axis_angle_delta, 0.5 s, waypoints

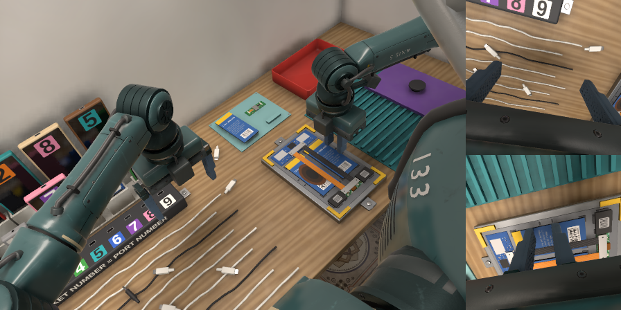R 383 -183 43, 0 -10 -100, -100 0 0, 24. L 459 144 128, 0 0 -100, 0 -100 0, 110. Base. Camera 64 247 655, 57 -32 -76, -63 -76 -16

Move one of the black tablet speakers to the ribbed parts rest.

right position: -8.5 9.3 -0.5; rotation: 1.00 -0.02 0.00 5.3
left position: 0.0 0.0 0.0
